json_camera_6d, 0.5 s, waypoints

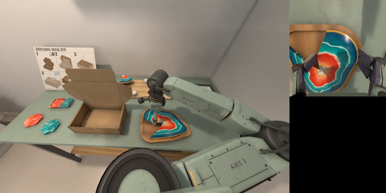R 52 104 563, 0 68 73, 1 -73 68, 104. Base. Camera 514, 0 -68 -73
{"arm": {"position": [0.052, 0.104, 0.563], "rotation": [-1.000, -0.006, 0.008, 0.010, -0.735, 0.678], "gripper": 0.104}, "base": [0.000, 0.000, 0.000]}

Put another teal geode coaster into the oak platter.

{"arm": {"position": [0.055, 0.108, 0.569], "rotation": [-1.000, -0.003, 0.012, 0.010, -0.746, 0.666], "gripper": 0.094}, "base": [0.000, 0.000, 0.000]}
